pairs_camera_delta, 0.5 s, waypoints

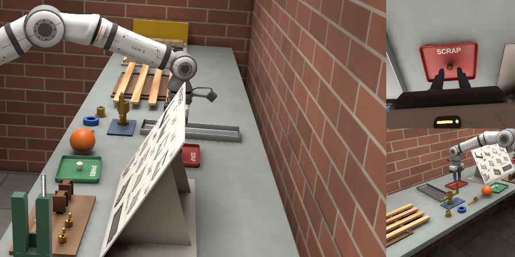R -43 39 1652, -6 94 33, 0 33 -94, 31. Camera 636, 7 -94 -33

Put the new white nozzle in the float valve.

position x=-175 y=-14 z=-67 rotation rx=+0.0 ry=+0.1 rz=+0.0
